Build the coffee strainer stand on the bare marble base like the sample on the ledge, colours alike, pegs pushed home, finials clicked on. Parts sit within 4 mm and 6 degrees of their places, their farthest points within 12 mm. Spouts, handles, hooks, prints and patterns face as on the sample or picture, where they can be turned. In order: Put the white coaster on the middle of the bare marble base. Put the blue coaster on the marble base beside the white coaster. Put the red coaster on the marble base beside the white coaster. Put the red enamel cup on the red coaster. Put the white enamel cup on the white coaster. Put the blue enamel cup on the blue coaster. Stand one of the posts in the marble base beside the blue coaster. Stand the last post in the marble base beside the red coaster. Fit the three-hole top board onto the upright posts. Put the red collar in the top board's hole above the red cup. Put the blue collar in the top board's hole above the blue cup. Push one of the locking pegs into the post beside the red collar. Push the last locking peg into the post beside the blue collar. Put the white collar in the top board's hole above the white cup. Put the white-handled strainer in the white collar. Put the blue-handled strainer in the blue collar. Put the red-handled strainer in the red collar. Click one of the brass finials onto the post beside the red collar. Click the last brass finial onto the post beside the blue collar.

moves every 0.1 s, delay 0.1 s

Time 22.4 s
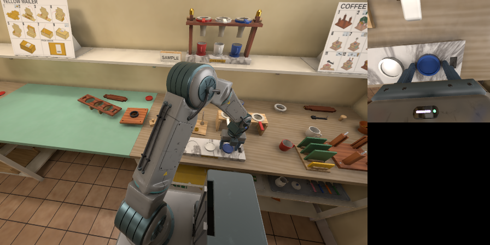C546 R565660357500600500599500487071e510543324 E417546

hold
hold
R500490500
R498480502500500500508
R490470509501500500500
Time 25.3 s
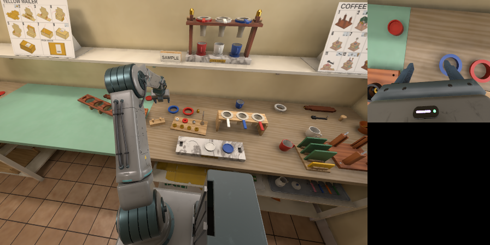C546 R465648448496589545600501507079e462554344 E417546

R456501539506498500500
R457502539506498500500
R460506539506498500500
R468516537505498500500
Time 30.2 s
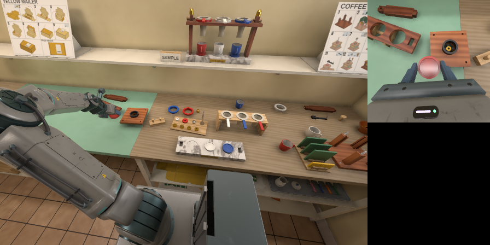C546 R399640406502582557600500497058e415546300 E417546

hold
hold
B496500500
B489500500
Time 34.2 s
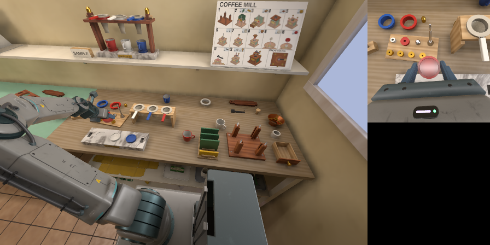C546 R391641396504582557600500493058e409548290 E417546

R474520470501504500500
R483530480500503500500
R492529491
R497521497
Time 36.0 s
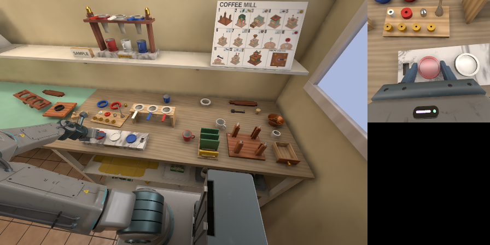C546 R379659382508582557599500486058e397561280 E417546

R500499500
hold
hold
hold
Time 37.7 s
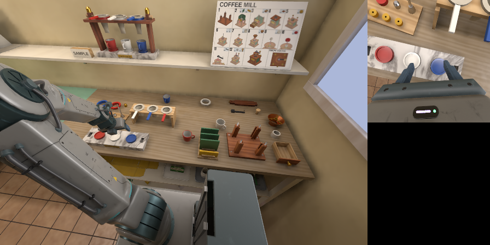C546 R421645376498591541598494518076e436530290 E417546

R555496501492488497500
R556496502492488497500
R556496502492489497500
R556496501492489497500
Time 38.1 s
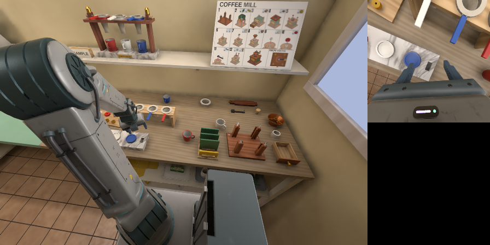C546 R444643376496595530593493536076e455525296 E417546

R557496502493488497500
R557496502493488497500
R556496502493488497500
R556496502492488497500
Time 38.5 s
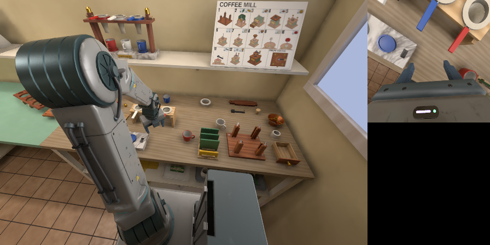C546 R468641377495598519585494552076e465524300 E417546

R557496502492489497500
R557496502493489497500
R557497501493488497500
R554501501493488497500
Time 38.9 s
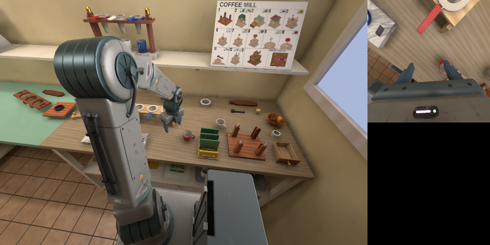C546 R496639378497600506573498568076e472527309 E417546

R544516501494491497500
R531529501496494498500
R515530501
R505522500500499499500
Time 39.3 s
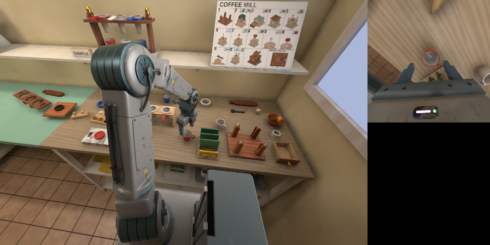C546 R509647378499600500566501575076e476531318 E417546

R500511499
hold
hold
R500500500
R500502500
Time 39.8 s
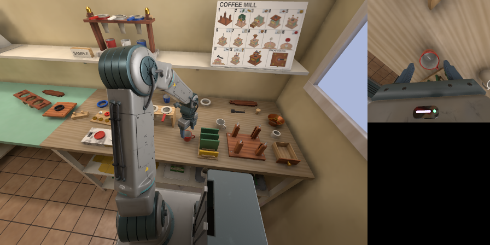C546 R510651378500600500566500575076e477534322 E417546

R500509501
R499517502500501500500
R499520502e497510515
R500518502e497509513
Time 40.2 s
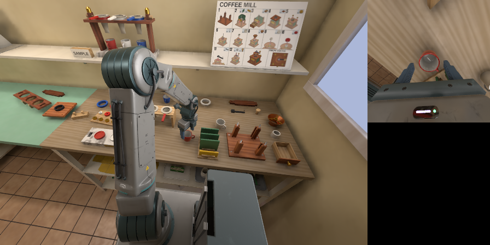C546 R510655378500600500566500575076e477535324 E417546

R499510501e499505507
R500503500500501499500e501501502
R500500500
R500500500500500500500
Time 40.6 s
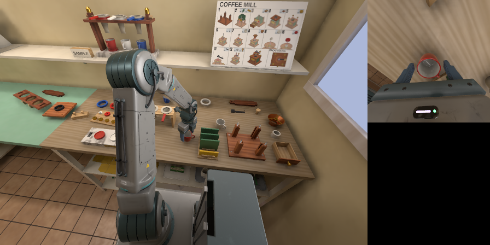C546 R509660379500600500567500574076e476538328 E417546

hold
hold
R500499500500500500460
R500499500500500500460
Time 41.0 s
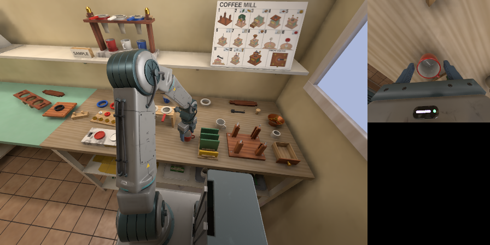C546 R509660379500600500567500574076e477538328 E417546

R500500500500500500460
R500500500500500500490
R500498500500500500490
R500490500500500500490
R498480500500501500500
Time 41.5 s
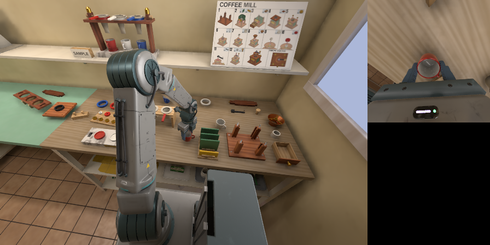C546 R509660379500600500567500574054e477538328 E417546

R488470497500504500500
R477465494500507500500
R462472490500512500500
R451484488500517500500
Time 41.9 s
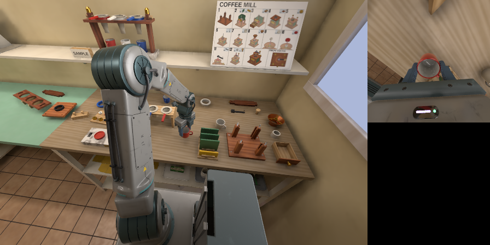C546 R505648378500600500571500571054e473532319 E417546

R445493487500519500500
R445495488500518500500
R445495489500519500500
R444495492499520501500
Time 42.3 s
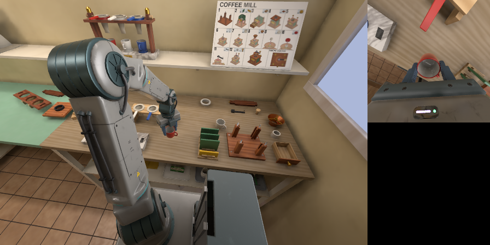C546 R483643373501600500586499550054e464528308 E417546

R443495494499520501500
R443495497500519500500
R444495500500519500500
R444496502500520500500
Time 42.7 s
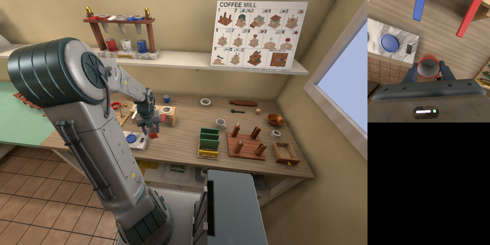C546 R459641370500600499597500524054e457527303 E417546

R444496503500520501500
R444495503501520501500
R444495504501520500500
R444495506500520500500
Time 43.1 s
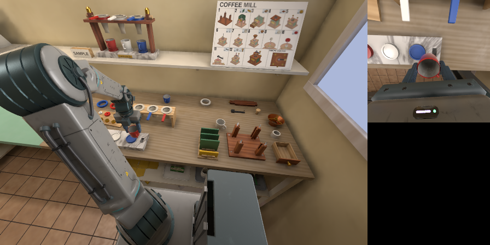C546 R432639371500600500600500491054e444530301 E417546

R444495507500520501500
R445495508500520501500
R445495509500520500500
R445496511500520500500
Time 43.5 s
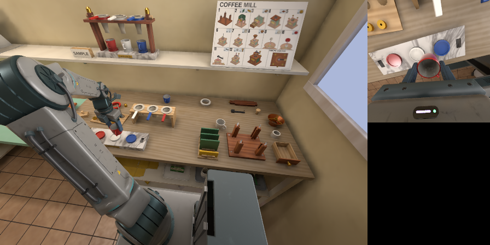C546 R408637374500600499593500462054e431536303 E417546

R445497512501519501500
R447500511501519501500
R457514509500516500500
R468528507500511500500
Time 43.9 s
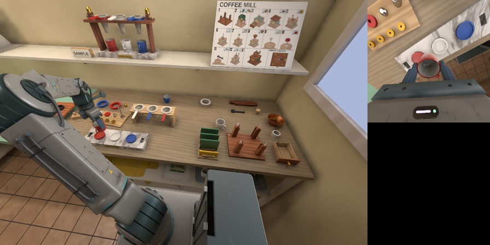C546 R388636378500600499580500440054e421544305 E417546

R483529504500506501500
R495522501
R501511500
R501504500
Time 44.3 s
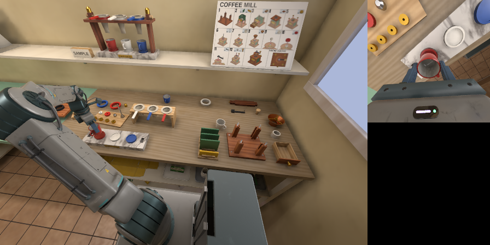C546 R379648380499600499573500432054e413552309 E417546

hold
hold
R500503500
R500508500
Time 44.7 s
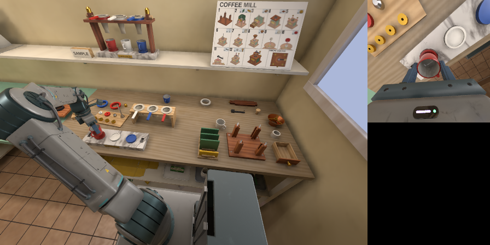C546 R379648380499600499573500432054e413553309 E417546

R500510500
R500508500
hold
R501501500
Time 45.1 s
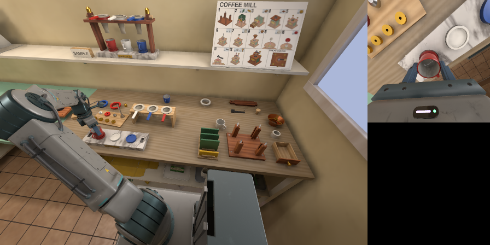C546 R379652380499600499573500432054e412554309 E417546

hold
hold
R500501500500500500514
hold
hold
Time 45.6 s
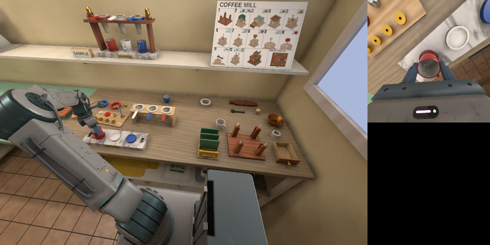C546 R379652380499600499573500432069e412554310 E417546

hold
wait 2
R500490500
R501479500
R505465500500499500500e508487491
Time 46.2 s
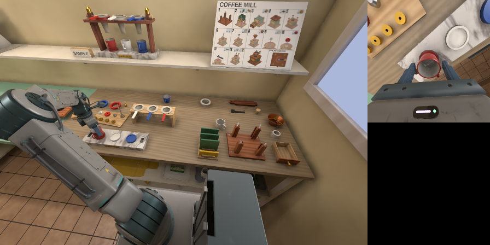C546 R379649380499600499573500432068e414552309 E417546

R513458501500497500508
R528462503500494500500
R544473506500491500500
R552482507500489500500
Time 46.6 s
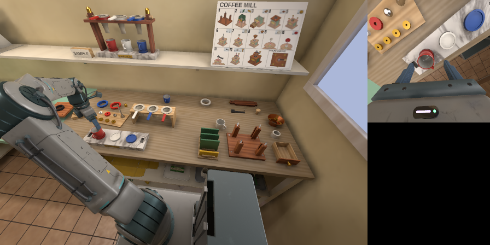C546 R385635381499600499576500436076e419546306 E417546

R554488506500488499500
R555490506500487499500
R556491506499487500500
R556492506499487500500
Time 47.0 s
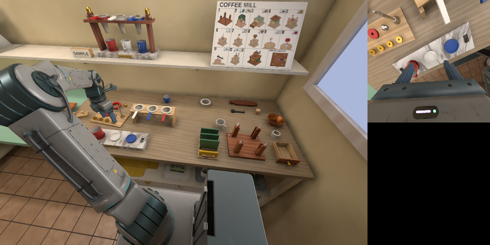C546 R408629384499600500587500450076e431537306 E417546

R556493506500488499500
R555493506500488499500
R556494507500487500500
R556496507500487500500
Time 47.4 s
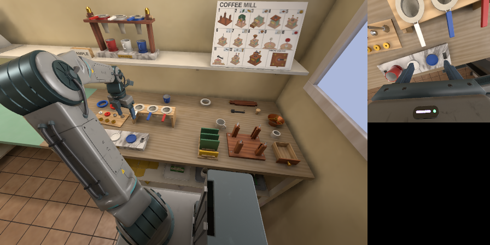C546 R432626386500600499594500467076e443532307 E417546

R556497506500488499500
R556498506500488499500
R556499507500487500500
R556500507500487500500
